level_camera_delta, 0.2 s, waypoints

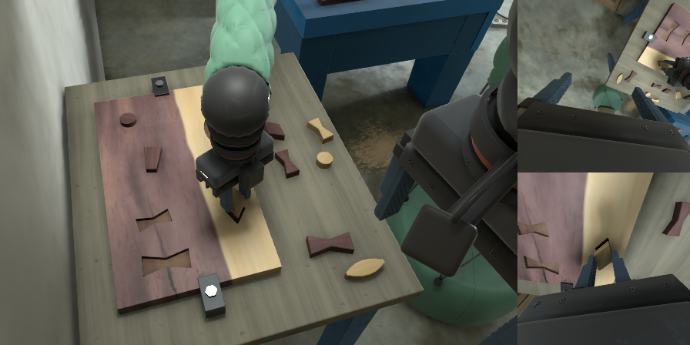R -10 593 410, 0 100 0, 74 0 67, 28. L 149 298 149, 0 100 0, -46 0 89, 110. Camera 653, 4 79 61, 100 -5 0

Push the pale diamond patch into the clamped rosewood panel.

R500513501500500500490 L500500500500500500500
